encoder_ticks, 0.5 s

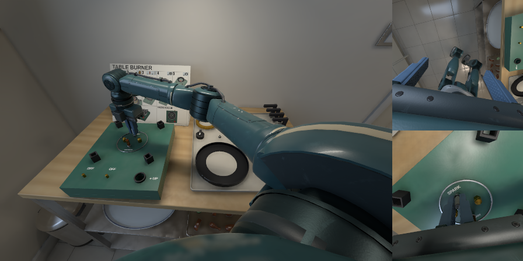R joints 81 19 -72 54 74 -96 98, 608 -163 949, 1 1 -100, -90 -43 -1, 10. L joints 155 57 -116 116 -48 104 -104, 308 251 1210, 0 0 -100, 34 -94 0, 110. Torso joints 397. Base. Head -41 40. Camera 92 -56 1335, 58 -50 -64, -65 -76 0
2965,2265,1223,2666,2895,960,3159,10,3815,2701,725,3367,1507,3228,860,110,397,0,0,2048,1583,2502

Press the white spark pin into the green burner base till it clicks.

2945,2258,1219,2649,2887,981,3149,0,3811,2696,724,3361,1506,3227,857,110,396,0,0,2048,1583,2502
